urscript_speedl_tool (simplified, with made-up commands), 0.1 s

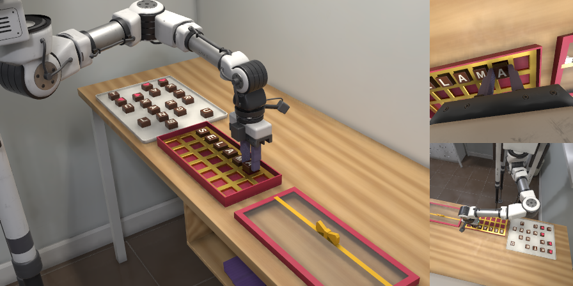R 59 671 1073, 1 100 -1, 53 -1 -85, 29. Base. Camera 706, -2 50 87, 100 4 0

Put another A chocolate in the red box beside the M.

speedl(in_tool([0.001, 0.000, 0.016, 0.00, 0.00, 0.00]), a=5)
rq_move(192)
set_base([0.000, 0.000, 0.00])
